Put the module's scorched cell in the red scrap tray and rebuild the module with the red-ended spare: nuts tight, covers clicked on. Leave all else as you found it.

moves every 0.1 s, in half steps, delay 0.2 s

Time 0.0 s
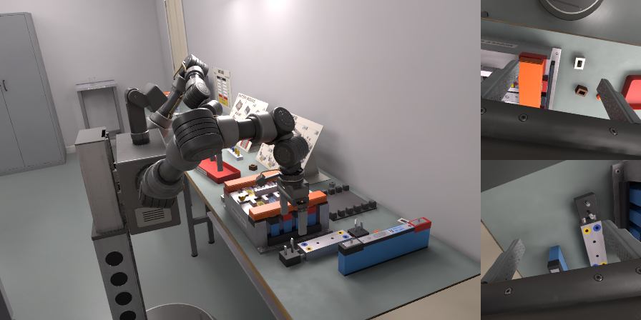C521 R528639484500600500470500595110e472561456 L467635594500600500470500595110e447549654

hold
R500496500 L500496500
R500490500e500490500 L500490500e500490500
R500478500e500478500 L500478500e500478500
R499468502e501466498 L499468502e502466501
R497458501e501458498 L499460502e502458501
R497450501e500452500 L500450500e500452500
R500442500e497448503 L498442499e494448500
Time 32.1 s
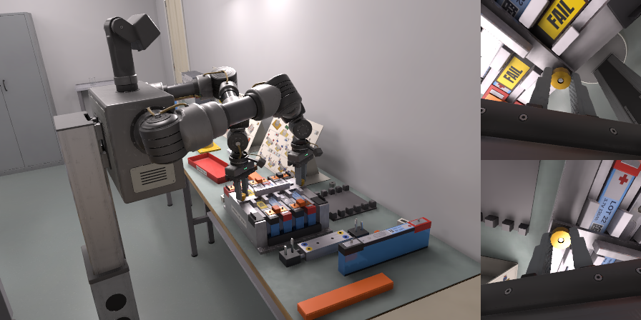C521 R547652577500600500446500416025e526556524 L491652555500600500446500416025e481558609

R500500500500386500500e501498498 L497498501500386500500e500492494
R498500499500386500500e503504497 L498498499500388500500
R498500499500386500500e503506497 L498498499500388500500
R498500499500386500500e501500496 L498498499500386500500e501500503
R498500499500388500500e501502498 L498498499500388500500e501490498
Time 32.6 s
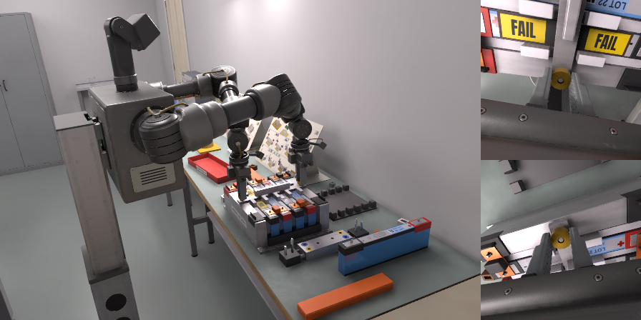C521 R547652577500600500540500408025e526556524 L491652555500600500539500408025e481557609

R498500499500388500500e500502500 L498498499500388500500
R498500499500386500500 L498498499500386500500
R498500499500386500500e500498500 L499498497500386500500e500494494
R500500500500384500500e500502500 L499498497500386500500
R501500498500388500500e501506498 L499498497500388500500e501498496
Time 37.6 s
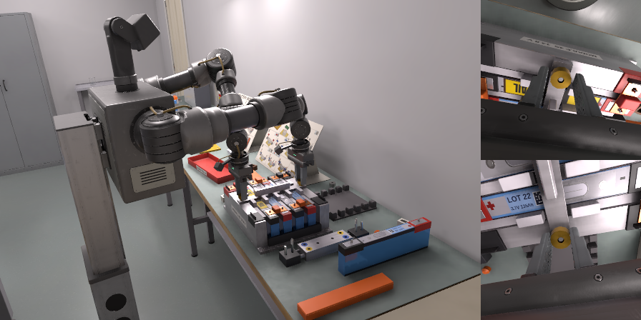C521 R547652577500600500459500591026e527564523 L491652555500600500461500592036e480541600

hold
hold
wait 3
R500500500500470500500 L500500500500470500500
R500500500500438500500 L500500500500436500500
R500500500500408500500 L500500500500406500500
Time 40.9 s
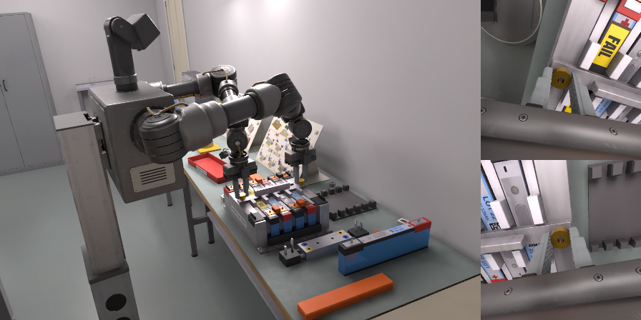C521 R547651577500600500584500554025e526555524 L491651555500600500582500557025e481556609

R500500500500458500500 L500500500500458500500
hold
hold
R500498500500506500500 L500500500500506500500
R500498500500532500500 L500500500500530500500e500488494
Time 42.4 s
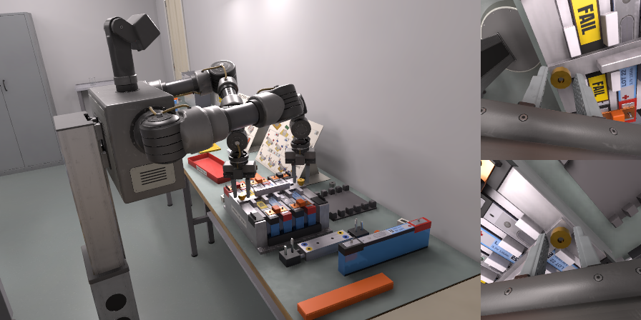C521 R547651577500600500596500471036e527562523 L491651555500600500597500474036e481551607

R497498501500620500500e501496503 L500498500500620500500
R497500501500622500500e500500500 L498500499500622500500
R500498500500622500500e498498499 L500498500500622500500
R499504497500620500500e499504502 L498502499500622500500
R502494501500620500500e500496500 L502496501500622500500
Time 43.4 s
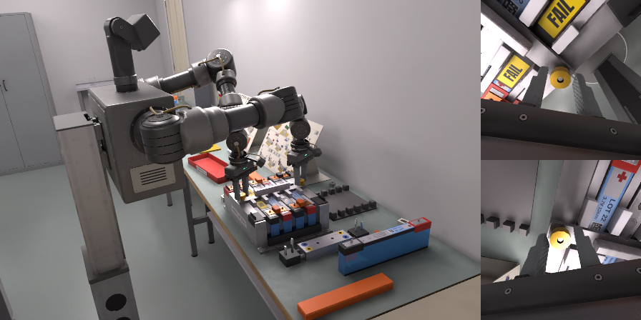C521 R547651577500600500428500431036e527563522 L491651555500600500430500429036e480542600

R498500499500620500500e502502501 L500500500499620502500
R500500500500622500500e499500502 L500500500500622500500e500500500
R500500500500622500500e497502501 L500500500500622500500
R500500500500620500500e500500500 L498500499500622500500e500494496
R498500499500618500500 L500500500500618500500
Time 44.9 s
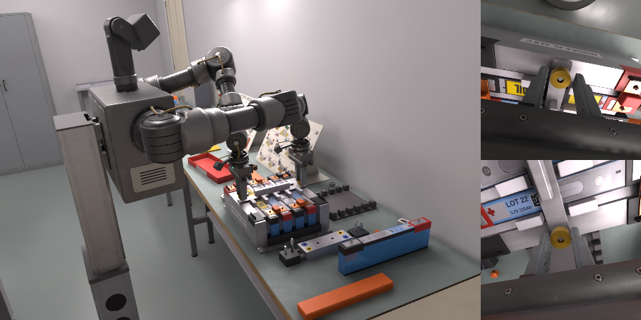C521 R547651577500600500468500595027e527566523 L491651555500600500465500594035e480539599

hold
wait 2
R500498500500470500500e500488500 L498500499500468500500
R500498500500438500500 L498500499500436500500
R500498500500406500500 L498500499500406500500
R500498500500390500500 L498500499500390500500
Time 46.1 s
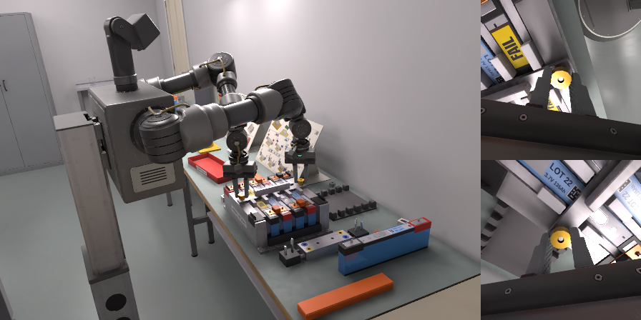C521 R547651577500600500401500517026e527559523 L491651555500600500401500513025e480544602

R500498500500378500500e497490501 L498500499500376500500e501518513
R500498500500380500500e500500500 L498500499500378500500
R500498500500380500500e503504497 L498500499500378500500
R500498500500378500500e500500500 L500498500500378500500
R500498500500378500500e500498500 L500498500500378500500
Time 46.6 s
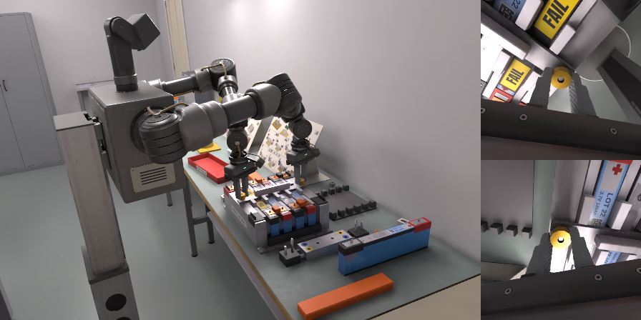C521 R547651577500600500435500424026e526555524 L491651555500600500439500421025e481550606

R500498500501378498500e500500500 L500500500500378500500
R500498500501380498500e500502500 L500500500500380500500
R500498500500380500500 L500500500500378500500
R500498500500380500500e500496500 L500500500501378498500e500514506
R500498500500378500500e501500498 L500500500501378498500e501494496
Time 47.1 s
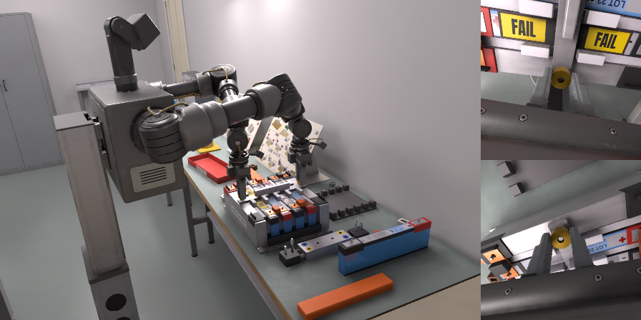C521 R547651577500600500533500406026e526556524 L491651555500600500538500408025e481555608

R500498500500380500500e504500495 L500500500500378500500
R500498500500380500500e500500500 L498500499500378500500
R500498500500378500500e500498500 L500500500500378500500e500496496
R500498500500380500500e500500500 L500500500500380500500
R500498500500380500500e501498498 L498500499500380500500e501500498
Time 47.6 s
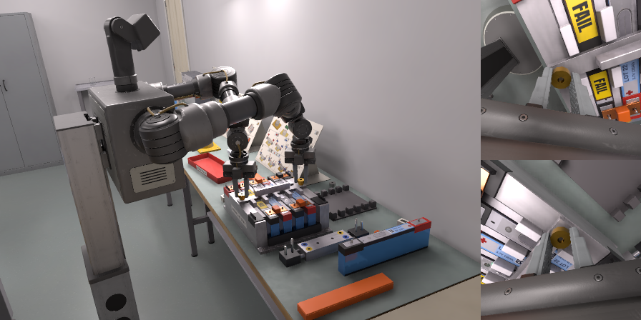C521 R547651577500600500598500481026e526555524 L491651555500600500599500487025e481557609

R500498500500378500500e500498500 L498500499500378500500e500500500
R500498500500384500500e501500498 L498500499500382500500e501490492
R500498500500402500500 L498500499500400500500
R500498500500426500510 L498500499500426500511
R500498500500458500500 L498500499500460500500
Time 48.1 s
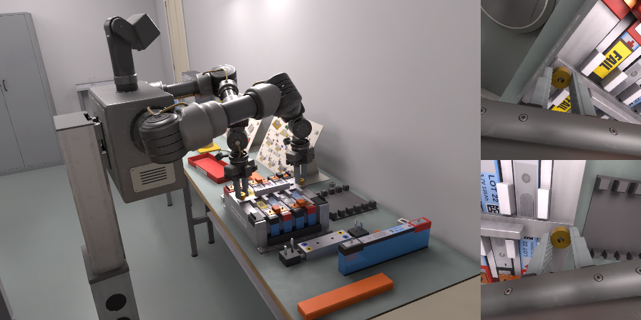C521 R547651577500600500568500573026e526555524 L491651555500600500563500578025e481556609

L500500500500484500500
hold
R498500499500506500500 L500500500500506500500
R498500499500530500500 L500500500500532500500
R500500500500560500500 L500498500500560500500
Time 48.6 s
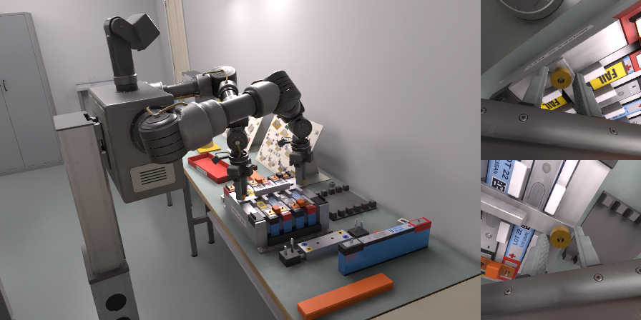C521 R547651577500600500548500588036e525554524 L491651555500600500541500591036e481557609

R500500500500592500500 L500498500500590500500e501480487
R500502500500610500500 L500498500500610500500
R498500499500620500500 L500500500500620500500
R498500499500622500500 L500500500500622500500
R500500500500622500500 L500500500501622498500e499474485
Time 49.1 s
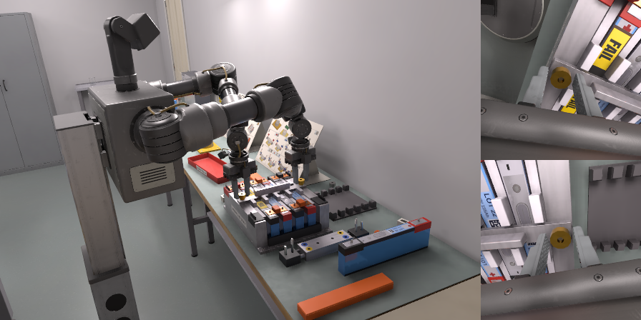C521 R547651577500600500592500540036e526557523 L491651555500600500589500546036e481554608

R501500498500622500500e506520496 L498500499500622500500
R500500500500622500500e502506501 L498498499500622500500
R500498500500622500500e497498501 L498498499500622500500
R497500501500620500500e499496502 L500500500500622500500
R498500499500622500500e501500498 L500500500500622500500
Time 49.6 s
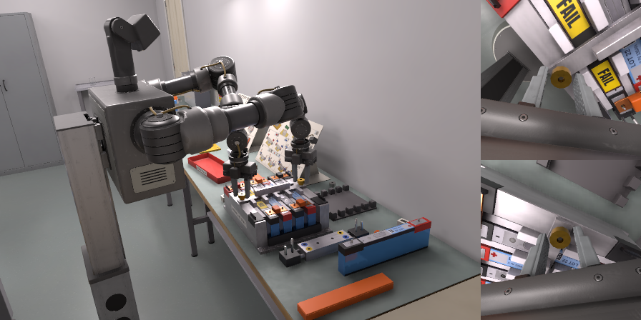C521 R547651577500600500580500440036e527563522 L491651555500600500584500446036e481548605

R500500500500622500500e500498500 L502500501500622500500
R500500500500622500500e497498501 L500500500500622500500
R500500500500620500500e502500501 L500500500500620500500
R500498500500620500500e500502500 L500498500500620500500e499498502
R500500500500620500500e500500500 L498498499500620500500
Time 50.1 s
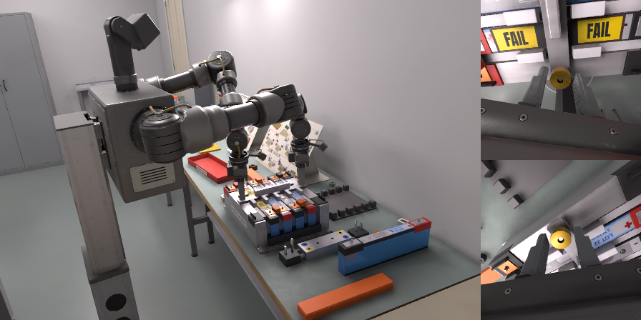C521 R547651577500600500488500401036e527562523 L491651555500600500495500400036e480543601

R500500500500622500500e498500499 L500500500500622500500
R498500499500622500500e499500502 L499502502500622500500e499502504
R500500500500622500500e499504502 L500500500500622500500
R500500500500620500500e499502502 L500500500500622500500e499504502
R500500500500622500500e500500500 L500498500500622500500e500504504
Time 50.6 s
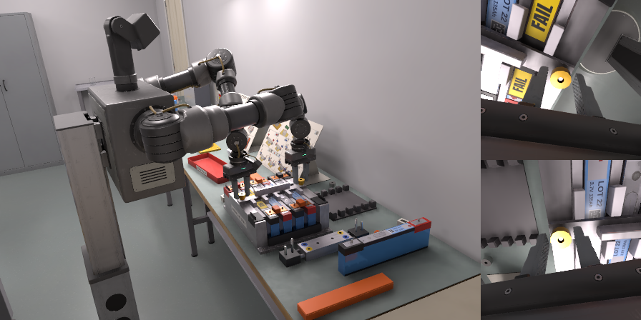C521 R547651577500600500408500460036e527562523 L491651555500600500411500453036e480541600

R498500499500620500500e500498500 L500500500500620500500
R500498500500622500500e500496500 L500500500500622500500e500498500
R500498500500622500500 L500500500500622500500e500504504
R500500500500618500500e500514500 L498498499500618500500
R498502499500598500500 L500500500500596500500
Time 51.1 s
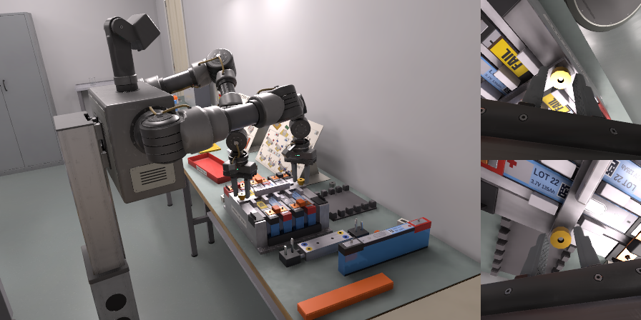C521 R547651577500600500419500559036e527562523 L491651555500600500416500554036e480541600

R500500500500572500500 L500500500502572501500
R500498500502540501500 L500498500502540501500
L498500499500516500500
R498500499500502500500 L500500500
R498500499500500500477 L500500500500500500476
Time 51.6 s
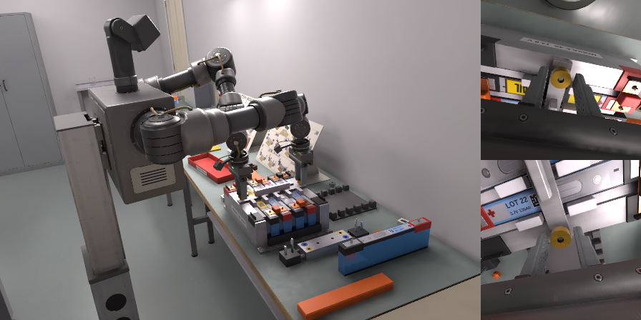C521 R547651577500600500471500596036e527566522 L491651555500600501465500594036e480540599

hold
hold
hold
hold
hold
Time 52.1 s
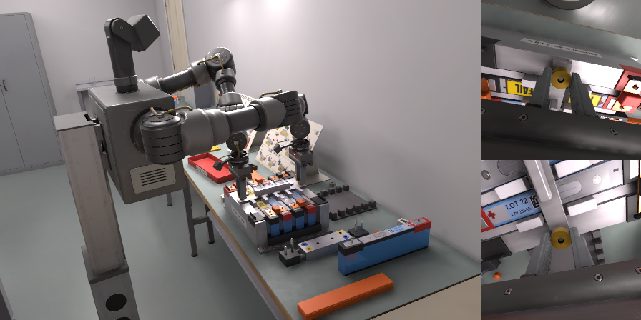C521 R547651577500600501471499596026e528566522 L491651555500600500465500594025e480540599

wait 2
R500500500500470500500 L500500500500470500500
R500498500500436500500 L500500500500436500500
R500498500500406500500e497478503 L500500500500406500500
R500498500500390500500 L500500500500390500500
R500498500500382500500 L500500500498382499500
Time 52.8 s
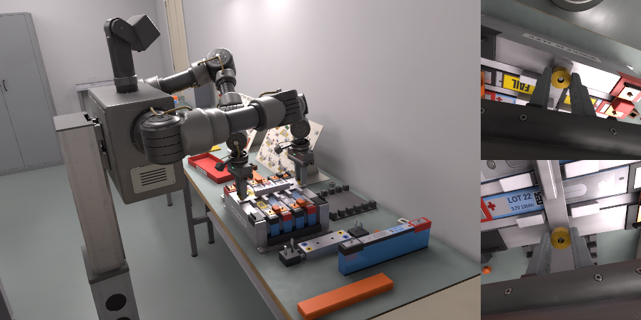C521 R547651577500600500453500588026e528565522 L491651555500600500447500585025e480541600

R500498500500378500500e493468506 L500500500498378499500
R500498500500380500500 L500500500500380500500
R500498500500380500500 L500500500500378500500
R500498500501378498500 L500500500498378499500e500518511
R500498500501378498500e497492503 L498500499500378500500
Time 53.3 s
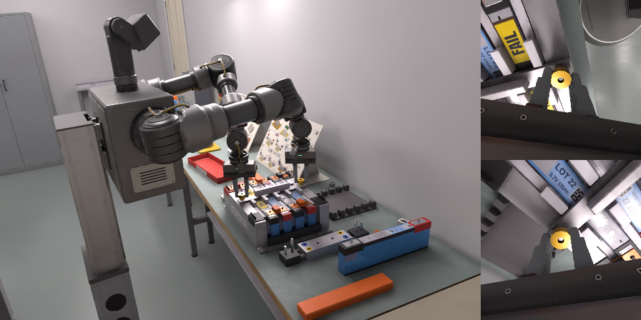C521 R547651577500600500400500509026e527558523 L491651555500600500400500503025e481547604

R500498500500380500500 L498500499500380500500
R500498500500380500500e500504500 L498500499500380500500
R500498500501378498500 L498500499501378498500
R500498500501378498500e500504500 L498500499500378500500
R500498500500376500500e499502502 L498500499500378500500
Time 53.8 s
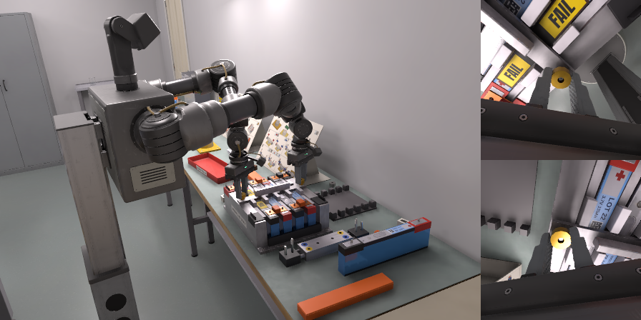C521 R547651577500600500442500419026e526555524 L491651555500600500447500415025e481552607

R498498499500378500500e500502500 L498500499500378500500
R498500499500378500500e500500500 L498500499500378500500e500506500
R498500499500378500500e500500500 L498500499500378500500e500494494
R498500499500378500500e503500497 L498500499500378500500
R498500499500378500500e500498500 L498500499500378500500e499508502
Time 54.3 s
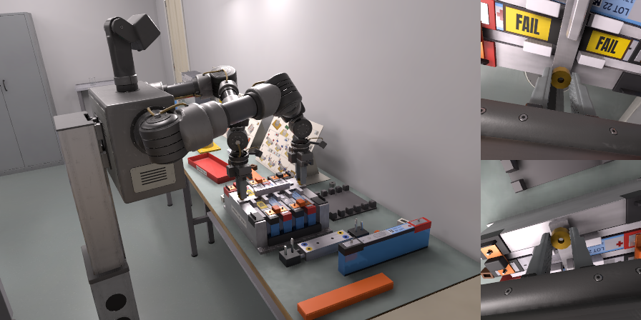C521 R547651577500600500542500409025e526555524 L491651555500600500547500412025e481556609

R498500499500380500500e501498498 L498500499500378500500e501496498
R499498497500380500500e501496498 L498500499500380500500
R499498497500380500500e500502500 L498500499500380500500
R501498498500378500500e503502497 L498500499500378500500e500496494
R501498498500378500500e500500500 L498500499500378500500
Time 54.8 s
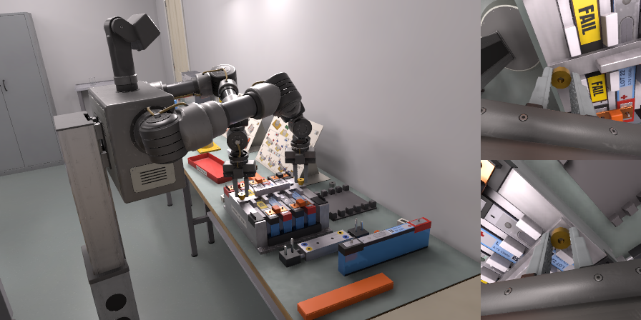C521 R547651577500600500600500490025e525555524 L491651555500600500600500497025e481556609

R501498498500382500500e500500500 L498500499500384500500e500502500
R501500498500402500500 L500500500500402500500
R501500498500428500511 L500500500500426500511
R501500498500460500500 L500500500500458500500
R501500498500484500500
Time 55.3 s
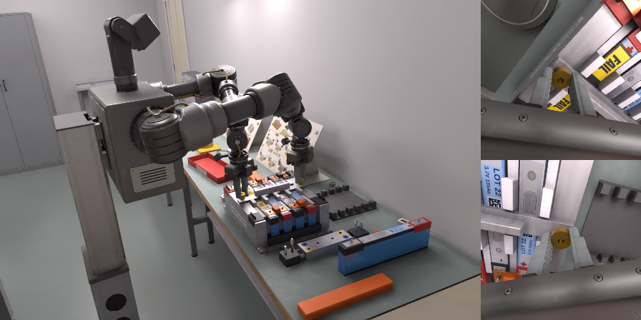C521 R547651577500600500563500578025e526555524 L491651555500600500558500581025e481557609

hold
R500498500500504500500 L498500499500506500500
R499498502500530500500 L498500499500530500500
R499498502500562500500 L500500500500560500500
R500500500500592500500 L500498500500590500500e500480489
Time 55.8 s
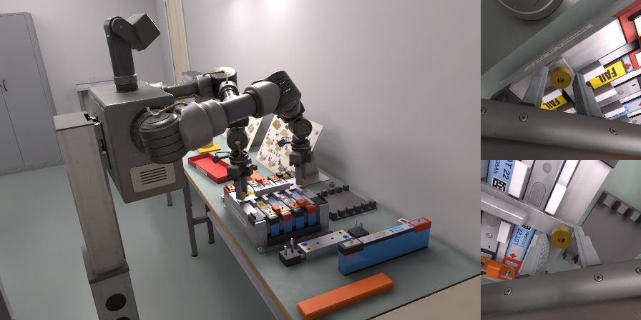C521 R547651577500600500548500588036e525554524 L491651555500600500543500590036e481558609

R501502498500610500500 L500500500500610500500
R500500500500618500500 L501500498500620500500
R500500500500620500500 L501500498500622500500e501476487
R500500500500622500500 L500498500500624500500
R498500499500622500500e501516496 L499498502500622500500
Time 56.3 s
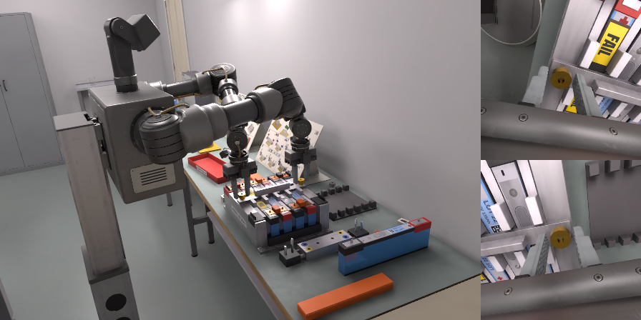C521 R547651577500600500592500540036e527559523 L491651555500600500589500546036e481554608

R498500499500622500500e499504497 L498500499500622500500
R500500500500622500500e503500499 L500500500500622500500
R500500500500620500500e503498499 L498500499500620500500
R500498500500620500500e498496499 L500498500500620500500
R500500500498622499500e498500506 L500500500500622500500
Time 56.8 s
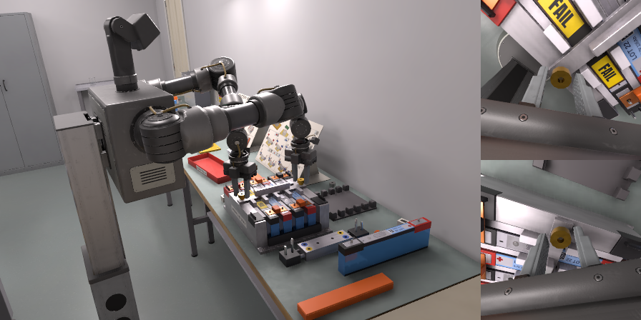C521 R547651577500600500573500432036e527562522 L491651555500600500577500437036e481548605

R498500499500622500500e499502502 L500500500500622500500
R497500501500620500500e500500500 L500500500500620500500
R500498500500620500500e503498499 L500498500500620500500
R498502499500620500500e499504502 L498502499500622500500e496496494
R502496501500622500500e500500500 L500496500500622500500e499498502
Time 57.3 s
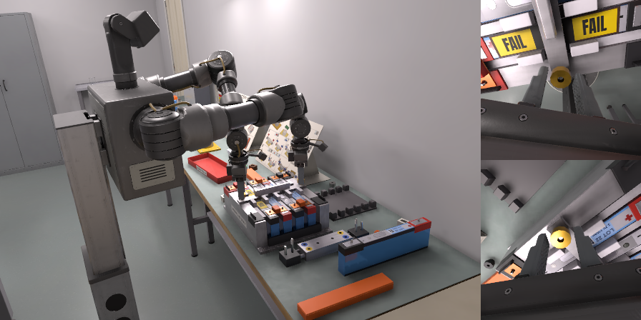C521 R547650577500600500488500401036e527562522 L491651555500600500495500400036e481542601

R500500500500620500500e500500500 L500500500500620500500
R500502500500622500500e499500502 L499500502500620500500e499500502
R500500500500622500500e499500502 L500500500500622500500e500502504
R500500500500622500500e499504502 L501500498500622500500
R498500499500622500500e500500500 L500500500500622500500e500504504
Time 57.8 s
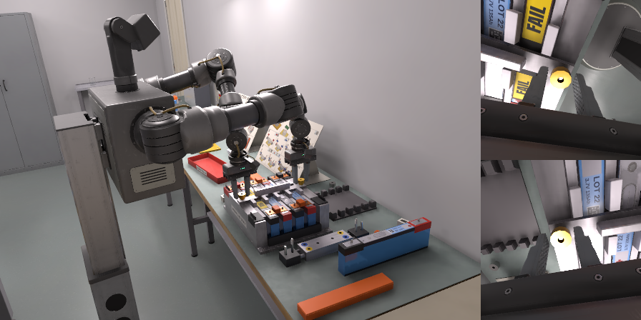C521 R547651577500600500405500469036e527562522 L491651555500600501407500463036e480541600

R498500499500622500500e500500500 L500500500500622500500
R500498500500622500500e502502501 L500498500499620502500
R500500500500618500500 L499500502502618501500
R498498499500598500500 L500498500500598500500
R500498500502574501500 L498500499500574500500
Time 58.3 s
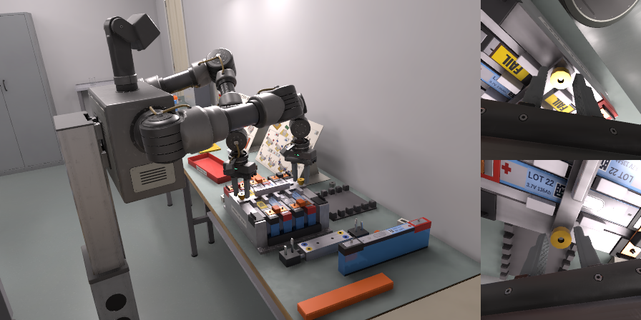C521 R547651577500600500426500567036e527563523 L491651555500600500422500562036e480541600

R500500500502540501500 L500500500500540500500
R500502500500516500500
hold
R500500500500500500476 L500500500500500500476
hold
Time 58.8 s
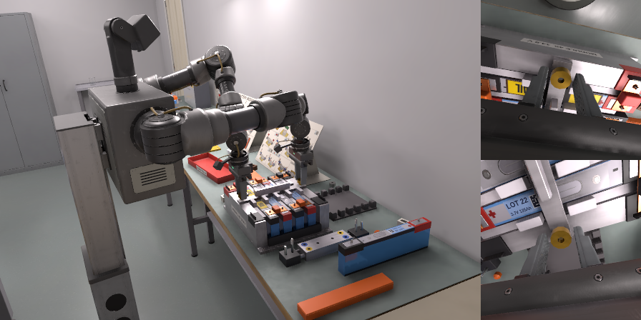C521 R547651577500600500472500596036e528566522 L491651555500600500466500594036e480538598

hold
hold
hold
hold
R500500500500472500500 L498500499500472500500
R500500500500440500500 L498500499500442500500
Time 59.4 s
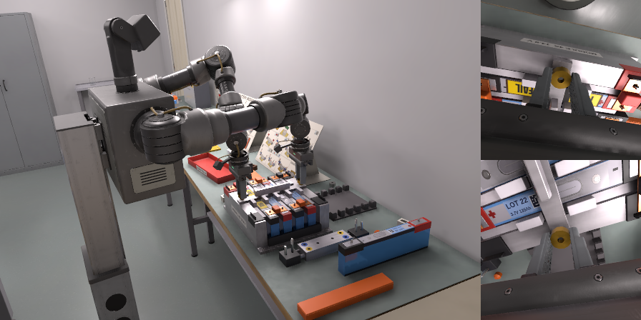C521 R547651577500600500472500596025e528566522 L491651555500600500466500594025e480538598

R500500500500412500500e497476503 L498500499500414500500
R500500500500398500500 L498500499500400500500
R500500500500390500500 L498500499500390500500
R500500500500388500500 L498500499500388500500
R500500500500386500500 L498500499500386500500
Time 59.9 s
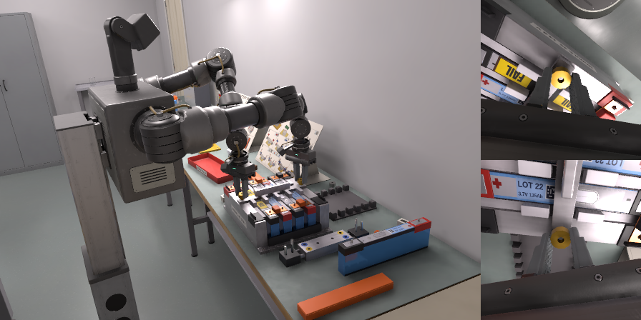C521 R547651577500600500427500568025e527562523 L491651555500600500424500564025e480541600

R500498500500386500500 L498500499498388499500
R500498500500388500500e493470506 L498500499498388499500e499518513
R500498500500388500500e494478504 L498500499500390500500
R500500500500388500500e497492503 L498500499500388500500
R500500500500388500500e503500497 L498500499500388500500
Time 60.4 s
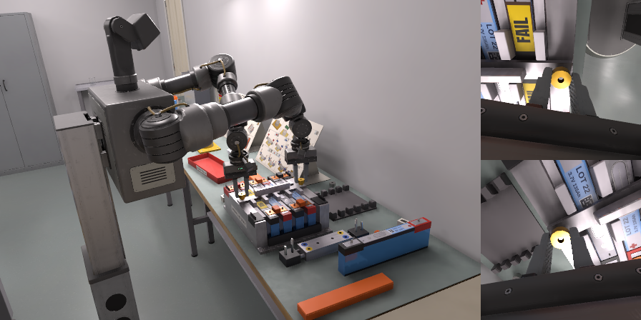C521 R547651577500600500401500488025e526556524 L491651555500600500401500484025e481546604

R500500500500388500500 L500500500500390500500
R500500500500386500500e500496500 L500500500500388500500
R500500500500388500500e503502497 L500500500500388500500
R500498500500390500500e503506497 L500500500500390500500
R500498500500388500500e500502500 L500500500501388498500
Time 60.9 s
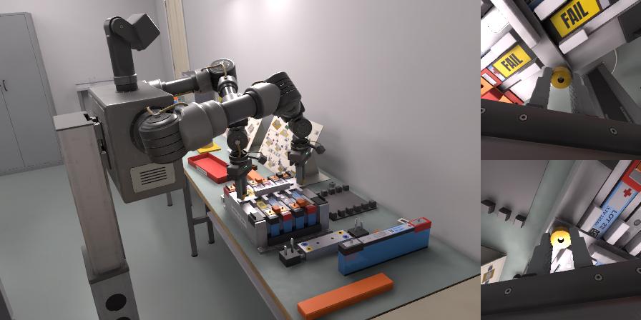C521 R547651577500600500463500407025e525555524 L491651555500600500466500406025e481551607

R500498500500386500500 L500500500501388498500
R500500500500386500500e500498500 L500500500500388500500
R500500500500386500500e503500497 L500500500500388500500e500502500
R500500500500388500500e503502497 L500500500500388500500e500490496
R500500500500386500500e500500500 L498500499501388498500
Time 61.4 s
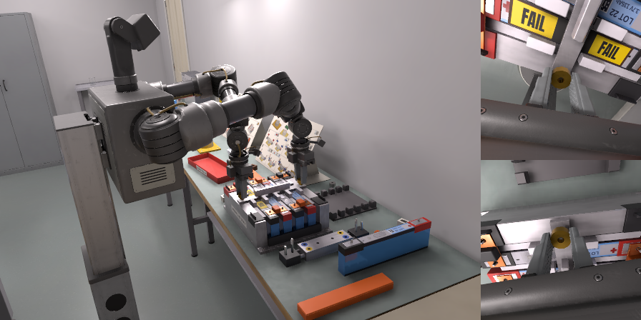C521 R547651577500600500547500412025e525554524 L491651555500600500549500413025e481556609

R500500500500386500500e500502500 L498500499500388500500
R500498500500386500500e501498498 L500500500500388500500e501496498
R500498500500388500500e501498498 L500500500500388500500e501490498
R500498500500390500500e500498500 L500500500500392500500
R500500500500410500500 L498500499500410500500
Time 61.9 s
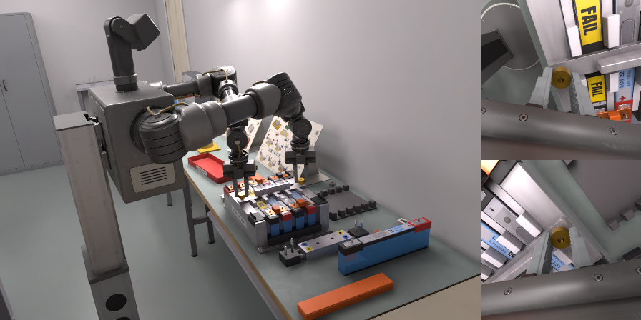C521 R547651577500600500600500498025e526555524 L491651555500600500600500499025e481556609

R500500500500432500500e500500500 L500500500500432500500
R500500500500462500500 L500500500500464500500
L500500500500486500500
hold
hold
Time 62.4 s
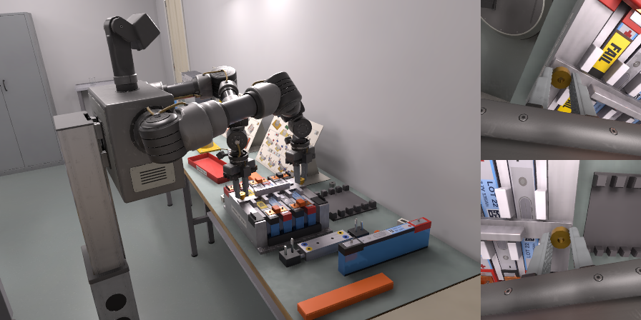C521 R547650577500600500578500562025e526554524 L491651555500600500578500562025e481557609

hold
R500488500 L500486500e499482497
R498472499 L500472500e496458499
R498444499 L498444499e491432495
R499426497 L497428501500502500500e487428501
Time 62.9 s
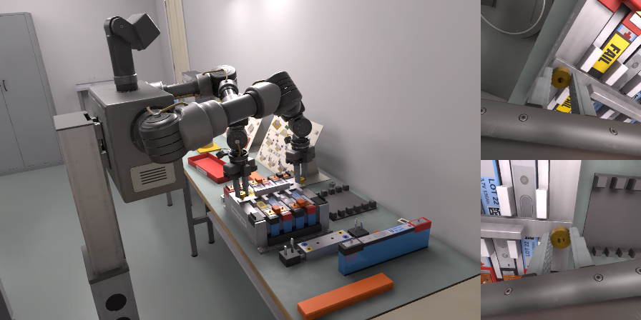C521 R547649577500600500578500563025e526554524 L491649555500600500577500563025e481556609

R499434487500508500500 L496436511500508500500e484442513
R500460468499518502500 L493460529500518500500
R502484439499534502500 L492482561500536500500
R507496410499548502500 L487494589499556502500
R506500384500564500500 L481500615499572502500
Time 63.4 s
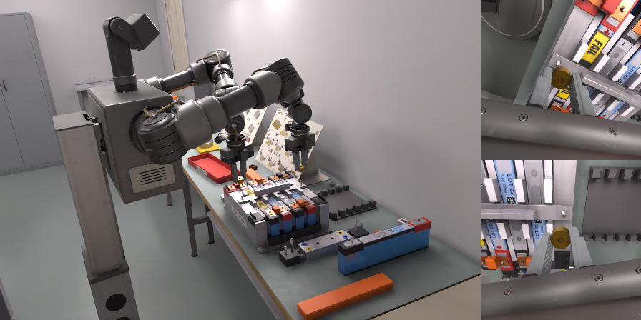C521 R547636574500600500581499559025e527544519 L490637557501600500581499559025e477542611

R505498369500572500500 L476500630502580501500
R503498360500576500500 L473498637503586499500e426484609
R503498358499578502500 L473498637500588500500e417486603
R503500358499578502500 L473500637500588500500
R504502360499578502500 L475506636502586501500
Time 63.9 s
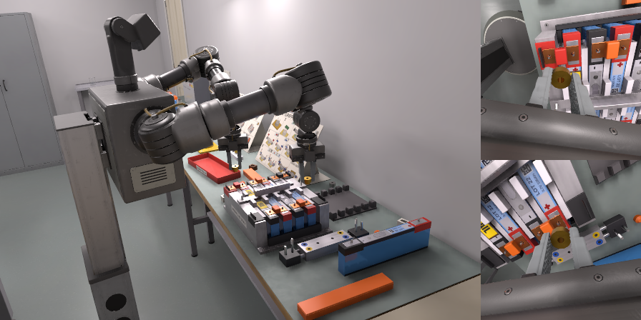C521 R548636543501600501600499502025e540543490 L485636589500600500600500495025e464539636

R505510358499578502500 L476526641502588501500
R504522360499578502500 L475550636500586500500
R505554358497578501500e489542372 L475582632500582500500
R504586362498576499500e483556382 L477606620501576498500
R503610375500570500500e479568398 L483620594503562499500e462588537
